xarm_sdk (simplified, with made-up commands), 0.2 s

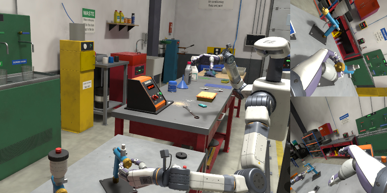R 451 -77 470, -1 90 -43, 94 16 31, 96, tips 15 -12 123, 21 106 124, 4 106 125, -13 107 122, -28 104 102. L 438 698 153, 85 -53 -1, -50 -81 31, 27, tips 15 -26 124, 23 -68 125, 6 -68 125, -10 -42 56, -22 -42 51. Base. Camera -90 1501 654, 49 -84 -24, -86 -51 5
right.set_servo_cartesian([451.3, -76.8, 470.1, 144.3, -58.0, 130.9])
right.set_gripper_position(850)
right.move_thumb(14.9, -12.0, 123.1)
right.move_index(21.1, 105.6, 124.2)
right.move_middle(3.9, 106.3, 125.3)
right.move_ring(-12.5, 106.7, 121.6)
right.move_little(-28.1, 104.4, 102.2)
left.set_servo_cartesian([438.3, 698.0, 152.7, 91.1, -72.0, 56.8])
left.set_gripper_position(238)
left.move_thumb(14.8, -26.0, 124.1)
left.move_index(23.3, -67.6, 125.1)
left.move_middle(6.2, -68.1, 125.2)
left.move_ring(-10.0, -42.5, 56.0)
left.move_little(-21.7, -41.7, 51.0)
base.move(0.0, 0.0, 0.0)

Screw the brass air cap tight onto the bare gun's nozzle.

right.set_servo_cartesian([451.2, -77.0, 470.1, 144.2, -58.1, 131.0])
left.set_servo_cartesian([438.7, 698.1, 152.6, 266.9, -84.0, -119.1])
left.set_gripper_position(106)
left.move_thumb(15.6, -45.1, 118.3)
left.move_index(21.9, -57.2, 122.2)
left.move_middle(6.2, -58.9, 122.0)
left.move_ring(-10.0, -43.4, 55.6)
left.move_little(-21.0, -40.9, 51.8)
